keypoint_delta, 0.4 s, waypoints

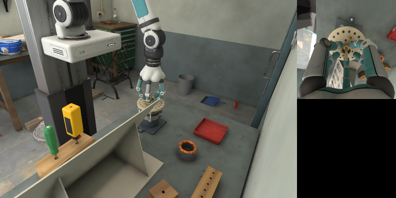R 28 408 733, 0 100 0, 32 0 -95, 40, tips 0 -29 147, 27 -9 147, 16 23 146, -17 23 146, -27 -9 147. Base. Camera 1408, 2 50 87, 100 -4 0

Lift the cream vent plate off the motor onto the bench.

R499512501502500494499500504t500503500i498501500m499499500r502498500l503501500 B500500500
